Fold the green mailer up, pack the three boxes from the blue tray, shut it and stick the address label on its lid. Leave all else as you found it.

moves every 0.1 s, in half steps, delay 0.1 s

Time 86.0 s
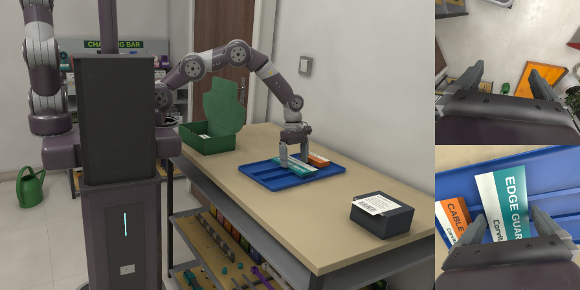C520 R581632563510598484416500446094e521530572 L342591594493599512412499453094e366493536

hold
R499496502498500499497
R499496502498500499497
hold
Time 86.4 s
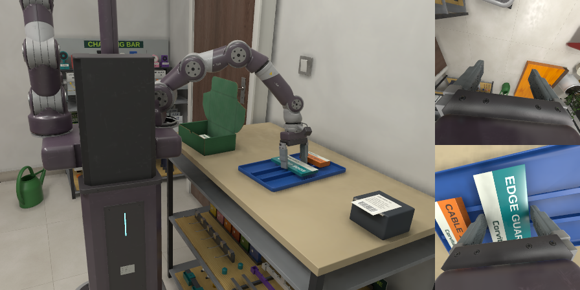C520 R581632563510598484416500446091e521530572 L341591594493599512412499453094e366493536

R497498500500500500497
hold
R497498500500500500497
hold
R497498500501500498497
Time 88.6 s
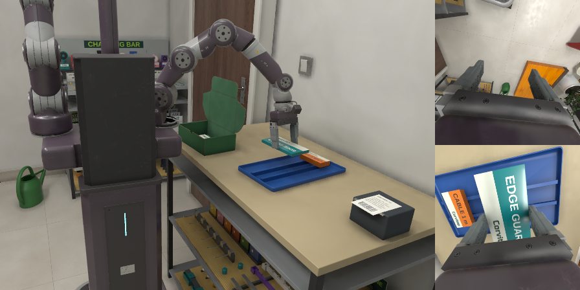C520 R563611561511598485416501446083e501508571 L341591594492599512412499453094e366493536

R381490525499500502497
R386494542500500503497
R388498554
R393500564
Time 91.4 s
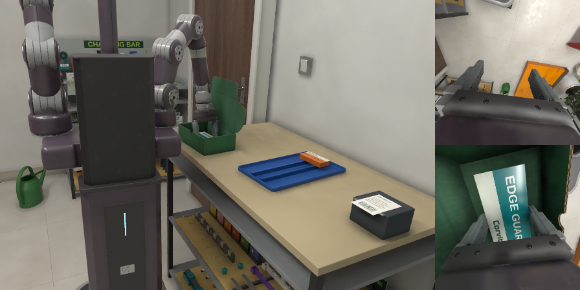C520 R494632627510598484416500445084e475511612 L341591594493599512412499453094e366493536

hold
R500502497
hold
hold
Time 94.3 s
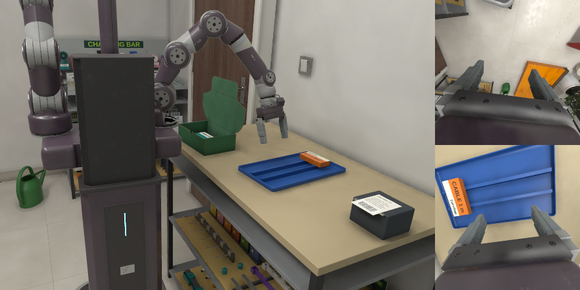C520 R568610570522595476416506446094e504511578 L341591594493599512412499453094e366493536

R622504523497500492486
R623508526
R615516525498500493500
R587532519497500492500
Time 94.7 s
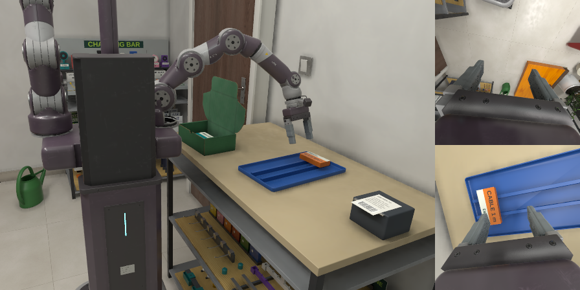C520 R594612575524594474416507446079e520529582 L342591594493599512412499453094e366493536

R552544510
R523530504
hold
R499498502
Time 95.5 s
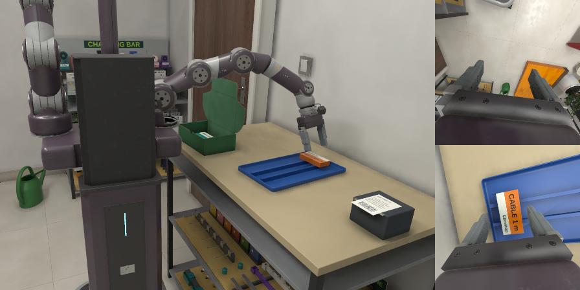C520 R604619578527592473416509446079e525538583 L341591594493599512412499453094e366493536

R500516497500500500497
R500520497498500499497
R500522497
R498528499500500500497
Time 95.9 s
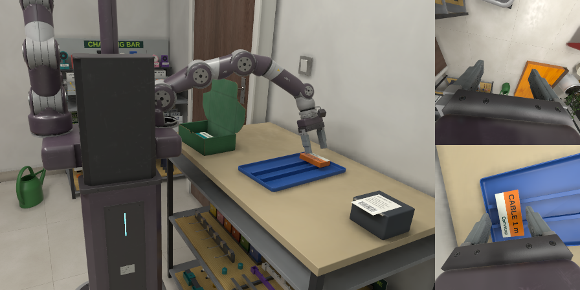C520 R604622577527592473416509446072e526540583 L342591594493599512412499453094e366493536

R497534500
R497536500
R497530500
R497516500
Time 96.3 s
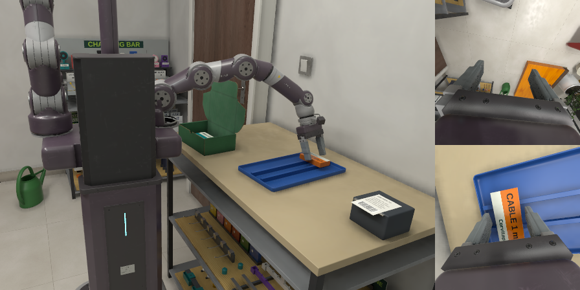C520 R604630577527592473416508446069e528545583 L342591594493599512412499453094e366493536

R497504500501500498497
hold
R497496500500500500497
hold
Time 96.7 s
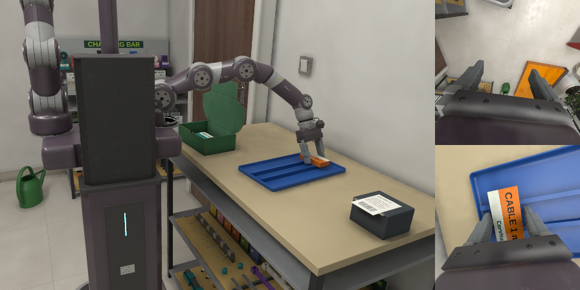C520 R604632577527592473416509446063e528545583 L341591594493599512412499453094e366493536

R499498502500500500497
hold
R497496500500500500497
hold
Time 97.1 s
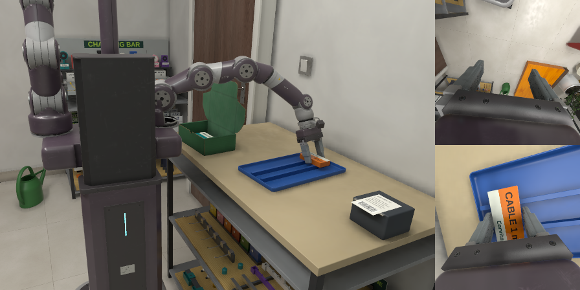C520 R604632577527592473416509446057e528545583 L342591594493599512412499453094e366493536

R498498499498500499497
hold
R499498502500500500497
hold
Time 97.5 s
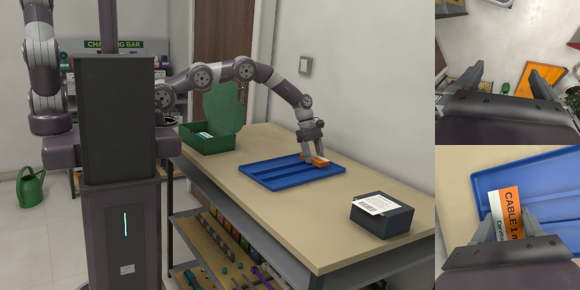C520 R604631577527592473416509446056e528545584 L341591594493599512412499453094e366493536

R497498500500500500497
R497498500500500500497
R497498500500500500497
R497498500500500500497
R497498500500500500497
R497498500500500500497
R497498500500500500497
R497498500500500500497
R497498500500500500497
R497498500500500500497
R497498500500500500497
R497498500500500500497
R497498500500500500497
R497484500500500500497
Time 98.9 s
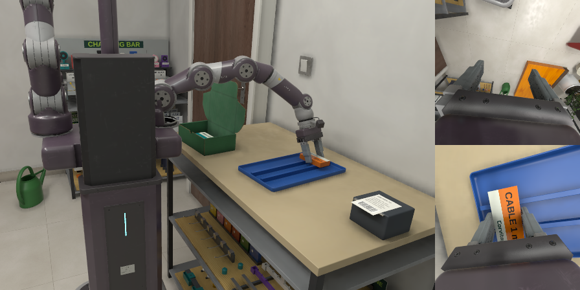C520 R604631577527592473416509446055e528545584 L341591594493599512412499453094e366493536

R496460499500502500497
R494434500500502500497
R490418502500500500500
R465422510
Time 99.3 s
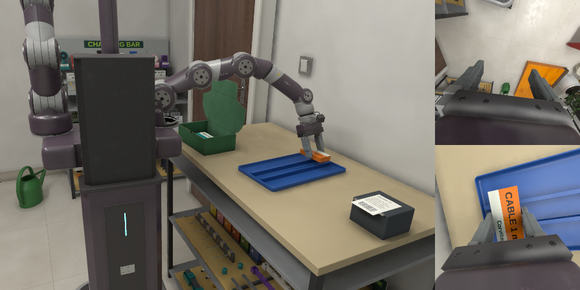C520 R603622577527592473416509447055e525537583 L342591594492599512412499453094e366493536

R426438519499500502500
R397458520497500503497
R383474511499500504497
R380486493499500504497
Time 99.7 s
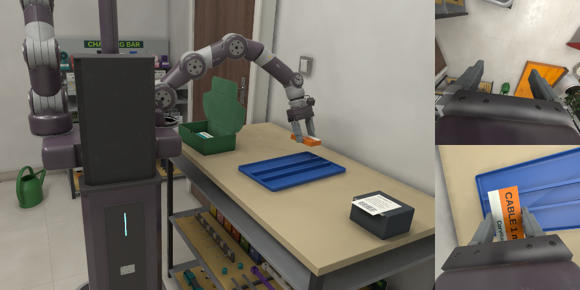C520 R587610580527592472416508446055e511519584 L341591594492599512412499453094e366493536

R381494473499500504497
R384496457499500504497
R387498448499500504497
R386500452
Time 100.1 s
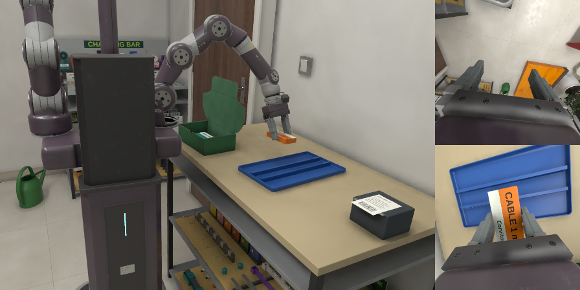C520 R563609573526592472416507445055e496506579 L341591594492599512412499453094e366493536

R384500467499502504497
R382500491499502504497
R381500519497500503500
R387500546
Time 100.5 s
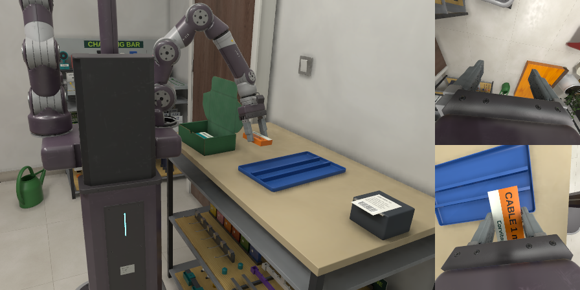C520 R538609568525592471416505446055e479500577 L341591594492599512412499453094e366493536

R397502565499500504500
R410502581500500506500
R422502591
R433500600502500504500
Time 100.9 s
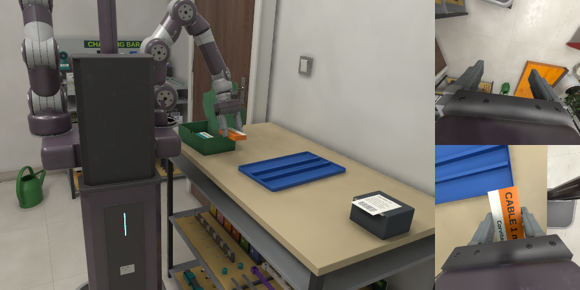C520 R517608582524592469416503445055e468498581 L341591594492599512412499453094e366493536

R442500608500500506500
R443502609
R440504607502500504500
R441506597502500504500
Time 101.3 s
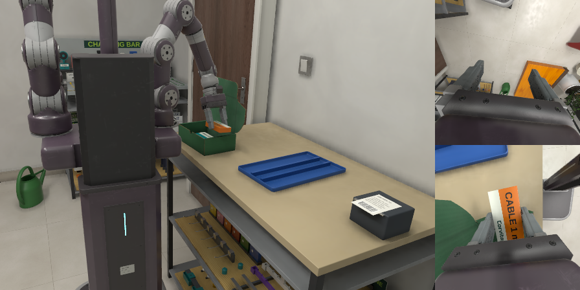C520 R504608604523592468416502445055e467499591 L341591594492599512412499453094e366493536

R447510581502500504500
R463510555
R484506525
hold
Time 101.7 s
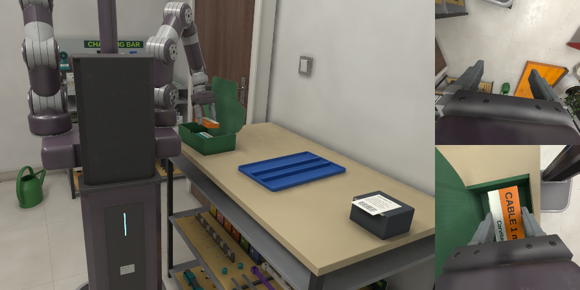C520 R495610619521592468416500445055e465501599 L341592594493599512412499453094e366493536

hold
hold
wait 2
R501498498
hold
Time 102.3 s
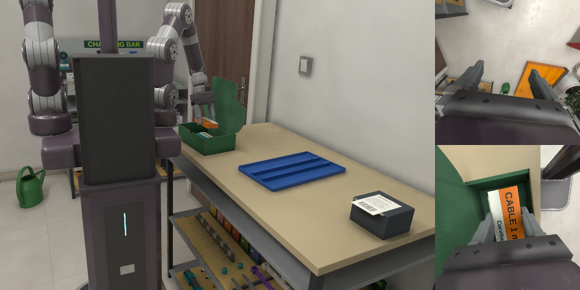C520 R495610619521593469416500445055e466501599 L341592594493599512412499453094e366493536

hold
hold
R498518527
R498536551502500501500
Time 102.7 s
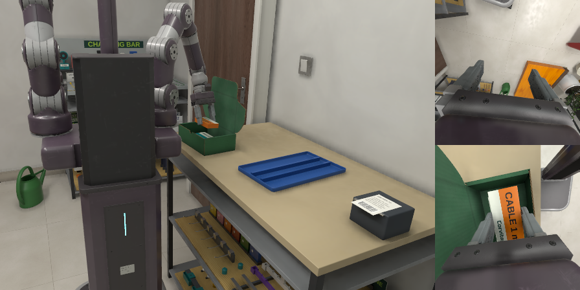C520 R495612621521593468416500445055e466503602 L341591594493599512412499453094e366493536

R498550540
R500556516
R500554500
R500544497
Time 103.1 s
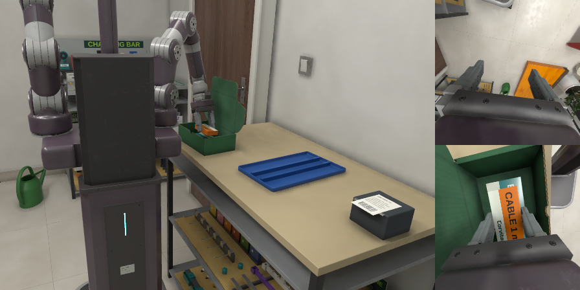C520 R495624626520593469416500445055e469510612 L341592594493599512412499453094e366493536

R498532499500500500497
R498520499500500500497
R498510499
R498502499500500500515
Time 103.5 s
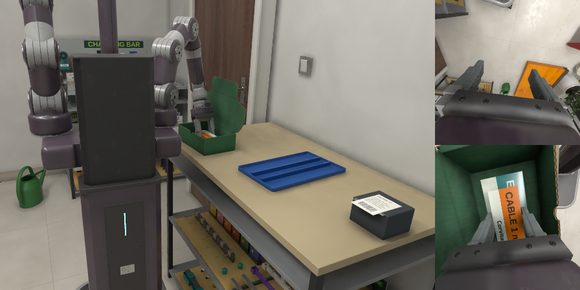C520 R494629626520593469416500445054e471513615 L341592594493599512412499453094e366493536

hold
hold
R500500497
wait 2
R498466496
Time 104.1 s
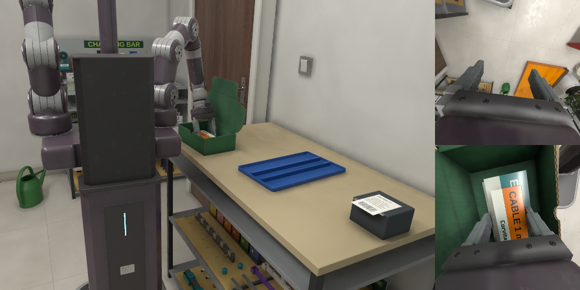C520 R494629626520593469416500445070e471513615 L341592594493599512412499453094e366493536

R498432496503500500500
R497414497507500504500
R490414499510504506524
R463422513513506509500
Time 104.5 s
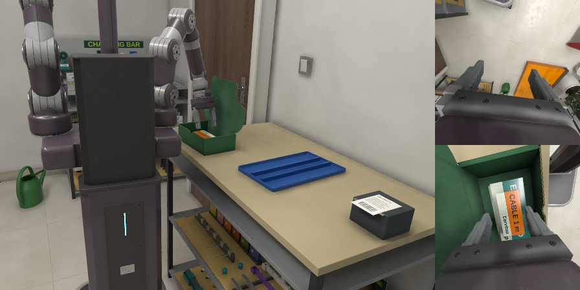C520 R494613626518595473416501446080e467503603 L341592594493599512412499453094e366493536

R431434528517508511500
R408452537518508513500
R398464539519506511500
R393470533519506511500
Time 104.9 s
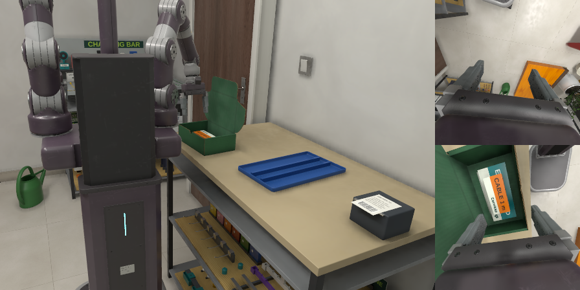C520 R476602633510598485413501450094e458497593 L341592594492599512412499453094e366493536

R391470526520508514500e472482465
R391470520520508514500e477480465 Le499496504
R389470516521506513500
R386470511521506513500
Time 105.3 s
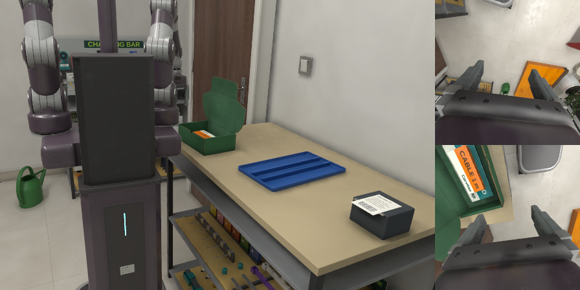C520 R453596638502600499411502455094e453494585 L341592594493599512412499453094e366492536

R388472505520506514500
R404476502517506511500
R423480500513506509500
R455486501
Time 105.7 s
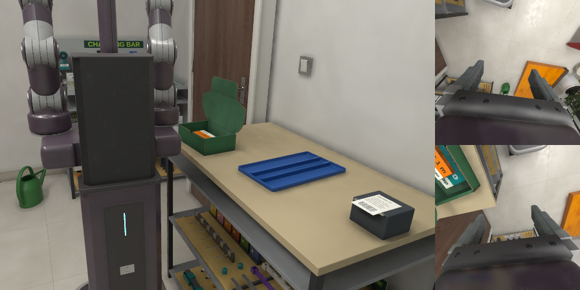C520 R432591638497599512409502459094e452493578 L341592594493599512412499453094e366492536

R483494501503500505500
R497498500
hold
hold
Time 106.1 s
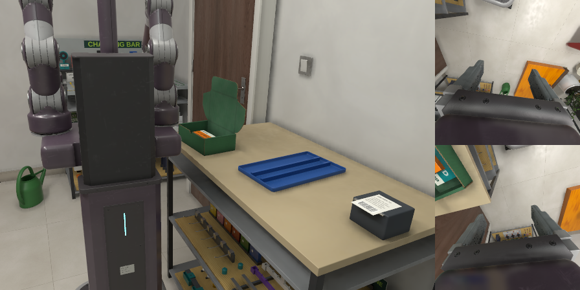C520 R430590638495599513409500460094e452493577 L341592594493599512412499453094e366492536

B500501496
B501502490
B501503482
B501504475
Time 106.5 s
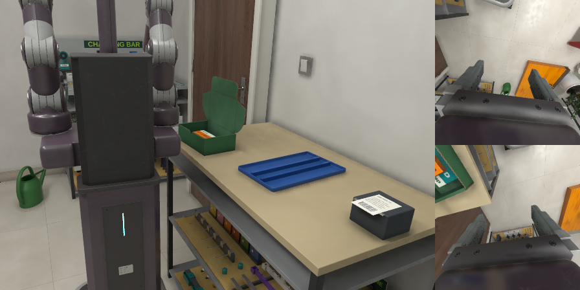C520 R432590638495599513407500462094e452493576 L342592596493599512410499455094e365492537

B502505468
B503506460
B503508454
B503509448
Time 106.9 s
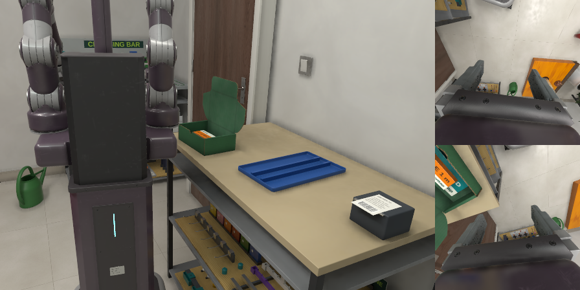C520 R441590635496599514404500473094e453493572 L346592604494599513406499466094e363492543

B503510443
B504510437
B505511432
B505512428
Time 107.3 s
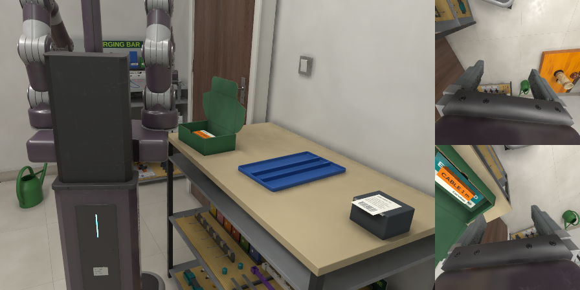C520 R454590629499599515400500492094e454493564 L355591616497599514401499484094e360492553

B505512425
B505512422
B505513419
B505514417
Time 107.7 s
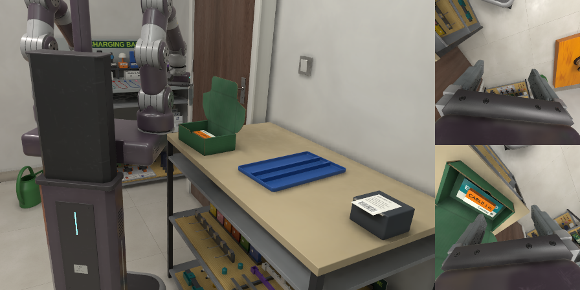C520 R468590618502599514401500515094e453493555 L369592629500599514400499508094e358492566

B506514417
B506514417
B505513417
B505513418
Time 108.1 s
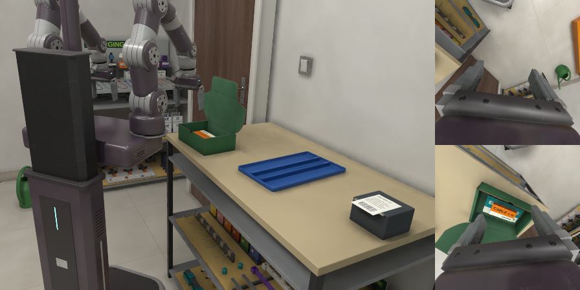C520 R479590603506599513408500540094e449493545 L386592638504599513406499533094e361492580

B506513420
B505513422
B505512425
B505512428
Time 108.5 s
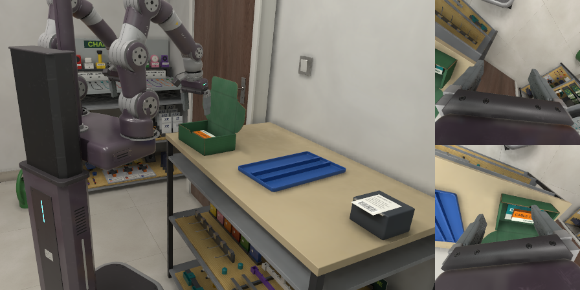C520 R486590586509599511420500560094e444493537 L404592642507599512416499554094e366492592

B504511432
B504510438
B504509443
B503509448
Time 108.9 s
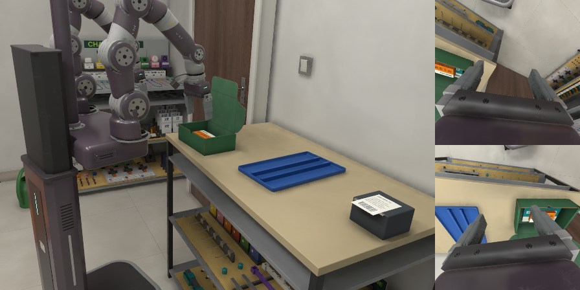C520 R489590572511599510433500574094e438493532 L420592643509599511428499569094e372492601

B502508455
B502506462
B502505468
B502504475
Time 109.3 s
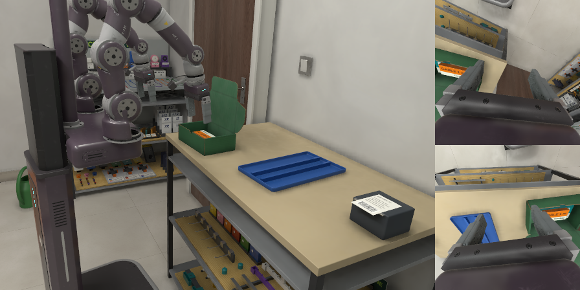C520 R489590562512599508443500582094e434493530 L429592641510599510437499577094e377492606

B501503483
B500502490
hold
hold
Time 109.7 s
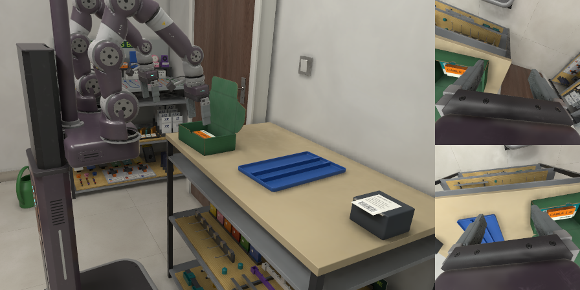C520 R489590560512599508446500584094e432493529 L432592641511599509440499580094e378492607

hold
hold
R500502500 L500502500
R500510500e500512500 L500512500e500512500
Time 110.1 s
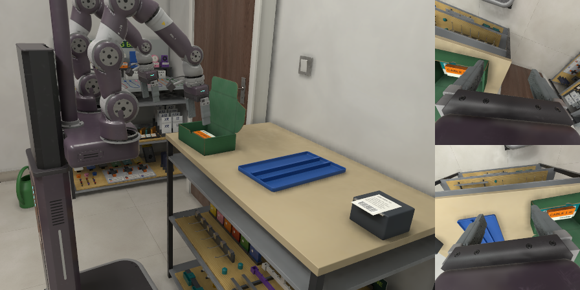C520 R489591560512599508445500584094e433493529 L432592641511599509439499580094e378492607

R498520499e498524499 L498520499e498524499
R498520499e498524499 L498520499e498524499
R500510500e500512500 Le500512500
L500502500
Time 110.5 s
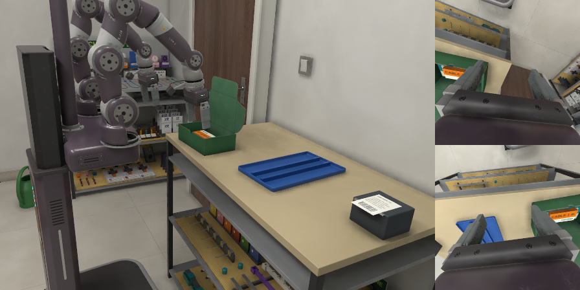C520 R489594560512599508445500584094e432497529 L432595641511599509439499580094e378496607

hold
hold
hold
R537498518498472496493 L531496537504530501493
R574496539497442492480 L564492573508562499480
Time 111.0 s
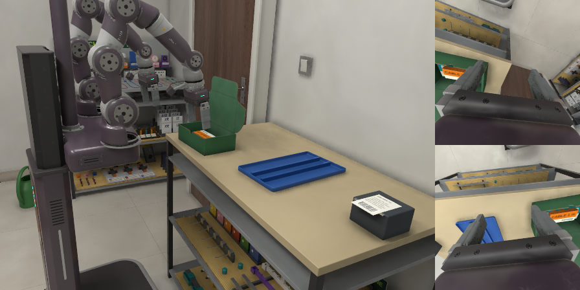C520 R490594560512599508443501582093e435497530 L432595642511599509442499581094e381497609

R592498549495430490500 L579494586510572501500
R591498551495430490486 L581494584513574500486
R585496549495430488500 L577492579511574499500
R580494547495430488487 L574492574511574499487
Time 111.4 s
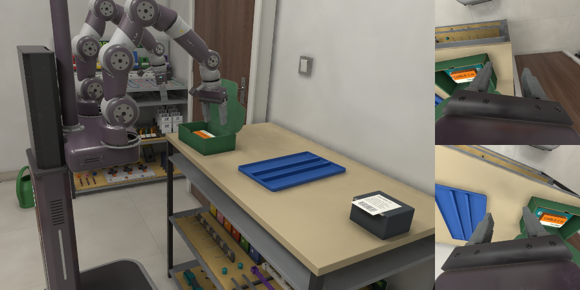C520 R509594571513598511410507544060e450501538 L449594660515598509492492599060e395500621

R578494548496430489500 L575494566513572498500
R576496549496430489489 L577494561513572498489
R571498553495432488500 L579496549514572502500
R564496554493432486489 L578496538516570503489
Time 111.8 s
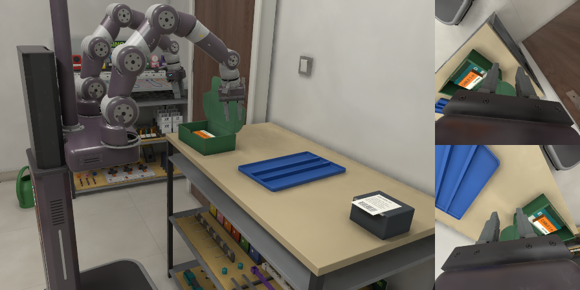C520 R526594582514598515401515493036e464507545 L465593674519598506544486588036e407507632

R559496558490432487500 L576498528516568503500
R551496554492436488500 L569498524514564502500
R531498534497460492500 L544498514510540501500
R511498512498486496500 L515498505504514498500
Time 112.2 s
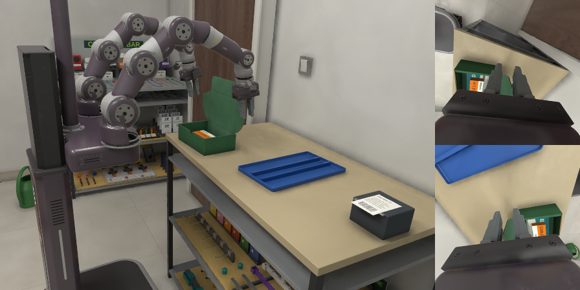C520 R538594594514598515417520448025e472515552 L480594680519598507580480557025e417514637

hold
R494496498501500498500
L498498499500500500500
R500500500
